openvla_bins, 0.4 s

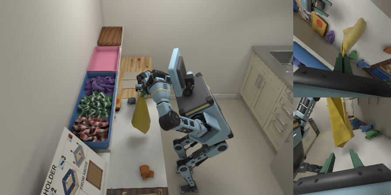R -36 -1 1777, 3 85 -52, -100 2 -3, 46. L -30 -19 1500, -47 58 67, 34 82 -47, 3. Base. Camera 1348, 2 -78 -62

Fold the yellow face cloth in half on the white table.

128 130 129 128 127 127 107 130 130 129 128 136 126 10 128 128 128
